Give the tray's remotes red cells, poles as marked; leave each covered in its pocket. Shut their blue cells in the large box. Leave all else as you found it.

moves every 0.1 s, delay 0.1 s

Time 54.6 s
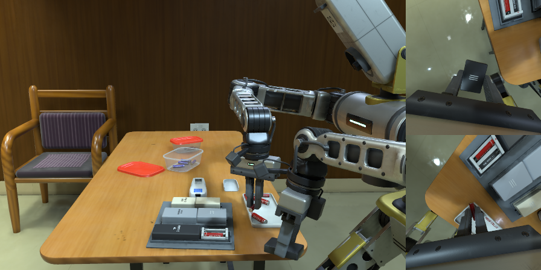C514 R532595456500600500418500558010e532534528 L542596409479598501551509586045e590536346

R477499488500544500500
R478499488500544501500
R479499489500542501500
R482500491500535500500
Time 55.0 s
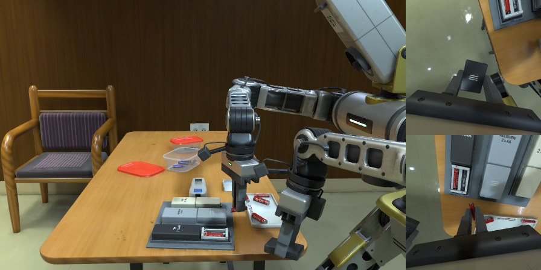C514 R522594450500600500472500596010e532533522 L542596409479598501551509586045e590536346

R487501493500526500500
R493501496500514501500
hold
hold
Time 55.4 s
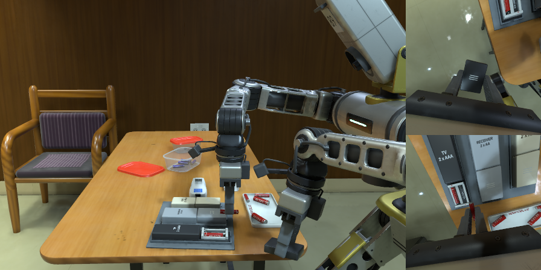C514 R518595448500600500505500600010e532533518 L542596409479598501551509586045e590536346

hold
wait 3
R497501498500500496500
R493504495499500491500
R488507491499500485500
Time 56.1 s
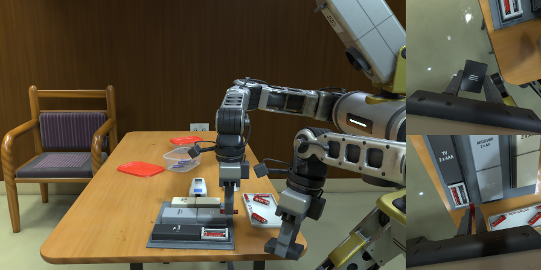C514 R517595447504600500504500600010e532535516 L542596409479598501551509586045e590536346

R485509489499500482500
R489512491499500486500
R493513495499500492500
R496511498500500496500
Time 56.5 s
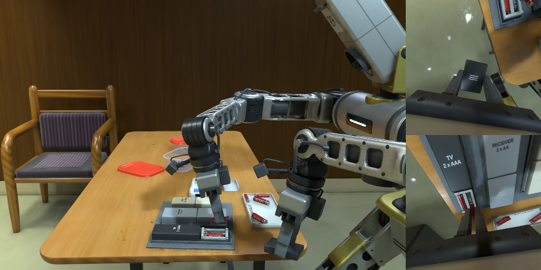C514 R512599444524597499504500600010e533542507 L542596409479598501551509586045e590536346

R498510499
R498506500
R497503501
R496501500
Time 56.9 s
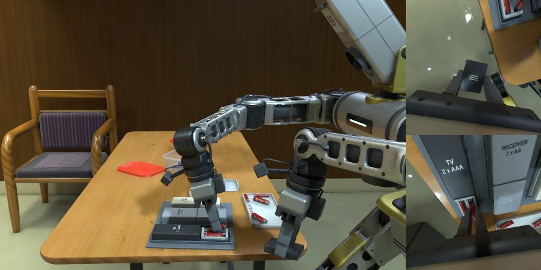C514 R511603443528596499504500600010e534545504 L542596409479598501551509586045e590536346

R495501500500500501500
R495501500500500504500
R496502501500500507500
R497502500500500511500
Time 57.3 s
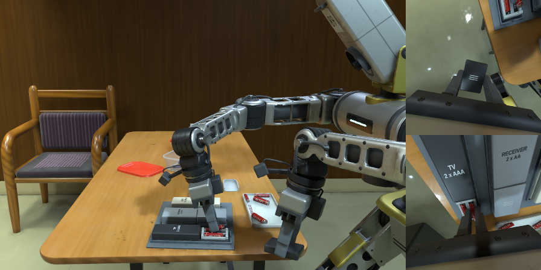C514 R509603443525597499504500600010e534544505 L542596409479598501551509586045e590536346

R498503500500500514500
R499503500500501514500
R499503500501501512500
R499503500501500508500
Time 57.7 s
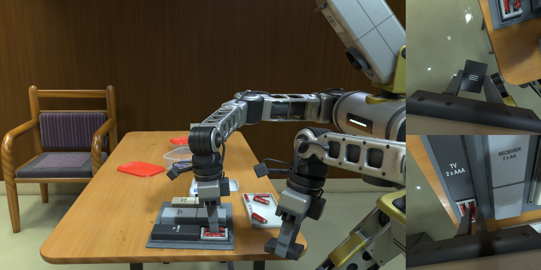C514 R509604443508600499504501600010e533541509 L542596409479598501551509586045e590536346

R499503500500500505500
hold
hold
R499502501500500500503
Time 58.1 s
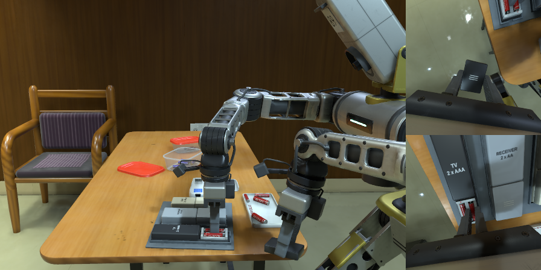C514 R509605443500600500504500600010e533540511 L542596409479598501551509586045e590536346

R499501502
hold
hold
hold
